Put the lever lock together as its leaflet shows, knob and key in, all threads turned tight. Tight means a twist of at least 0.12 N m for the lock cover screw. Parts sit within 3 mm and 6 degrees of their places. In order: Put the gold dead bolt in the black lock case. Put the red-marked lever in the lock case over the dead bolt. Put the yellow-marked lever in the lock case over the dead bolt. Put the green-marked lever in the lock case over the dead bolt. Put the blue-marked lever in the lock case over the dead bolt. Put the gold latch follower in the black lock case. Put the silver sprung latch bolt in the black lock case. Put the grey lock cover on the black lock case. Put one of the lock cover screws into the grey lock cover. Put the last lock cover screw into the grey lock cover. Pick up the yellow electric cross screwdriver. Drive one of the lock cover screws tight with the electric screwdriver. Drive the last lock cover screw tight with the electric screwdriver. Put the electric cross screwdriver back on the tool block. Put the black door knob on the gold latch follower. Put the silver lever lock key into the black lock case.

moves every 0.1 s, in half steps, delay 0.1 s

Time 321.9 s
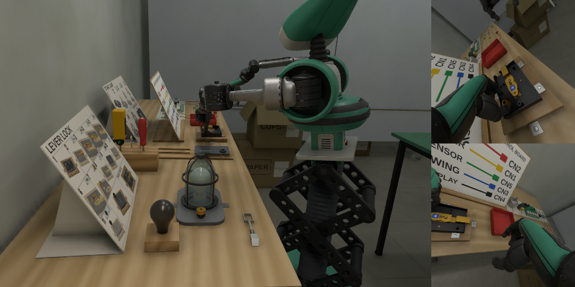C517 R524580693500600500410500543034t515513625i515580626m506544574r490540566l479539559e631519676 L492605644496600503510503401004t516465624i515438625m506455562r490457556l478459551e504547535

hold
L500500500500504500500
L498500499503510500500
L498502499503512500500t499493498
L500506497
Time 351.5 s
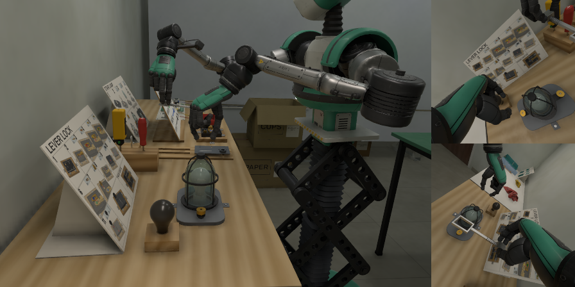C517 R462545517495600502495501400013t514534624i523562625m506562625r490543556l478542551e520529593 L492558465500600500600500508015t515474625i515432626m506457574r490460566l479461559e579522413

B499493463
B500495473
B500497483
B500499492
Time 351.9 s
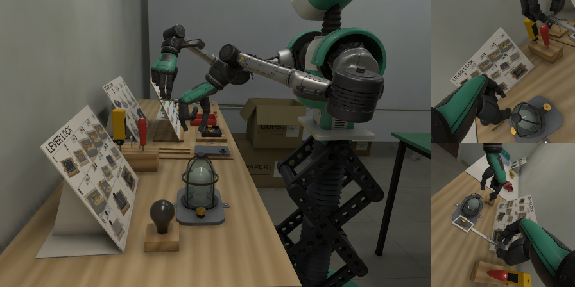C517 R461545534495600502485501401013t514534624i523562625m506562625r490543556l478542551e525529602 L485558480500600500600500497015t515474625i515432626m506457574r490460566l479461559e568522418

B500499493
B502498485
B503497475
B505495465
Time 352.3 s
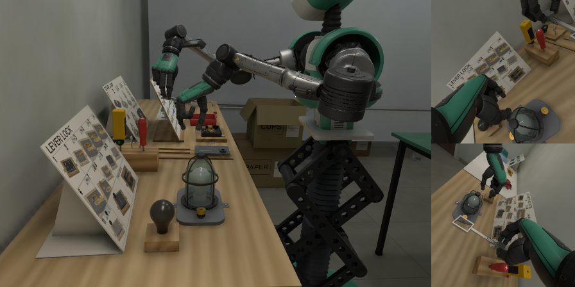C517 R461545537495600503482502402013t514534624i523562625m506562625r490543556l478542551e526529604 L484558483500600500600500495015t515474625i515432626m506457574r490460566l479461559e565522419

B506494455
B507493446
B507492438
B508491431
